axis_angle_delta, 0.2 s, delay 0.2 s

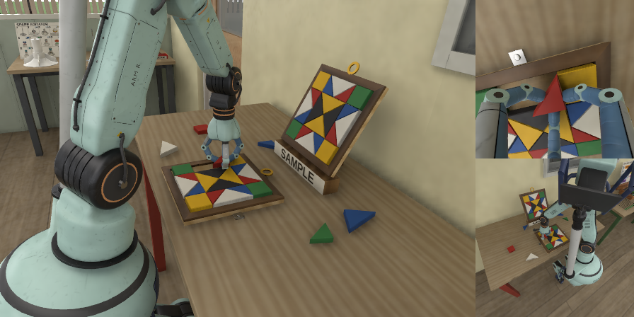R 291 198 849, 1 1 -100, 71 -71 0, 28, tips 0 -24 132, 19 9 132, -18 9 131. Base. Camera -18 -606 1323, 36 81 -47, 92 -39 2

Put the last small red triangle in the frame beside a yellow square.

position: 0.0 0.0 0.0; gripper: 3.6; thumb: 0.0 -0.5 0.0; index: 0.3 0.2 0.0; middle: -0.3 0.2 0.0
base: 0.0 0.0 0.0
